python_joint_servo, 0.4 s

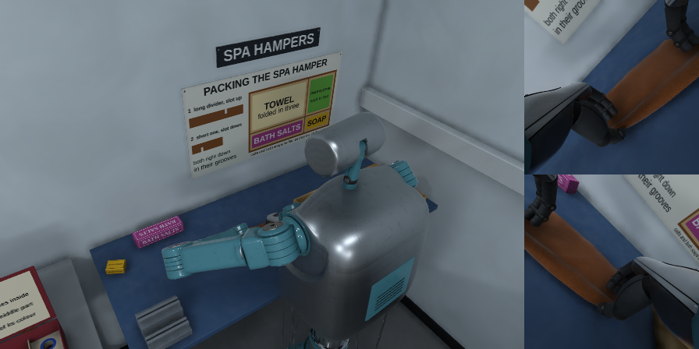R joints 45 20 -83 107 6 -91 88, 398 -37 31, -1 0 -100, 99 -11 -1, 30, tips 16 24 124, 21 69 125, 4 69 126. L joints 63 44 -102 115 15 -65 89, 417 152 31, -1 0 -100, -99 10 1, 30, tips 15 -24 124, 21 -69 125, 4 -69 125. Torso joints 380. Base. Camera -478 696 1200, 64 -48 -60, -59 -81 2
right.servo_j([0.783, 0.346, -1.451, 1.859, 0.107, -1.587, 1.540])
right.gripper.move(0.030)
right.move_thumb(0.016, 0.024, 0.124)
right.move_index(0.021, 0.069, 0.125)
right.move_middle(0.004, 0.069, 0.126)
left.servo_j([1.105, 0.760, -1.781, 2.002, 0.256, -1.143, 1.552])
left.gripper.move(0.030)
left.move_thumb(0.015, -0.024, 0.124)
left.move_index(0.021, -0.069, 0.125)
left.move_middle(0.004, -0.069, 0.125)
torso.move(0.380)
base.move(0.000, 0.000, 0.000)

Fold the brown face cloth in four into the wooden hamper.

right.servo_j([0.851, 0.377, -1.450, 1.917, 0.187, -1.514, 1.396])
right.gripper.move(0.034)
right.move_thumb(0.016, 0.021, 0.124)
right.move_index(0.021, 0.072, 0.125)
right.move_middle(0.004, 0.072, 0.126)
left.servo_j([1.224, 0.866, -1.764, 2.173, 0.377, -1.195, 1.485])
left.move_thumb(0.015, -0.023, 0.124)
